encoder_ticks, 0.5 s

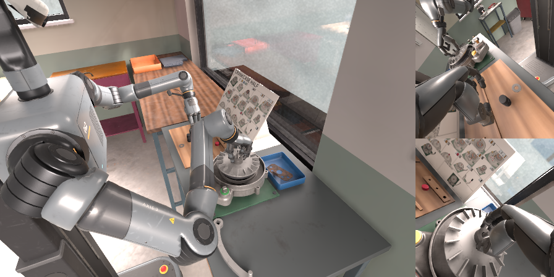R joints 41 25 -55 104 23 -83 54, 560 25 133, -7 -2 -100, 96 25 -7, 30, tips 17 24 123, 26 71 124, 6 70 125, -14 43 56. L joints 11 58 -5 94 95 -92 -77, 483 380 102, -1 1 -100, -1 100 1, 21, tips 17 -20 108, 26 -72 109, 6 -44 75, -13 -40 67. Torso joints 760. Base. Camera 262 -575 702, 24 78 -58, 93 -35 -8
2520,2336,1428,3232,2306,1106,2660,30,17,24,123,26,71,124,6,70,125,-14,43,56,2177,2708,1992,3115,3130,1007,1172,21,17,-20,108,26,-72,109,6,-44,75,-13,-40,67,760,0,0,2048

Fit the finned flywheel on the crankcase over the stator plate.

2513,2337,1425,3235,2299,1110,2662,15,21,57,111,25,53,119,6,52,118,-13,43,56,2172,2710,1995,3120,3131,1008,1173,21,17,-20,108,26,-72,109,6,-44,74,-13,-40,66,761,0,0,2048
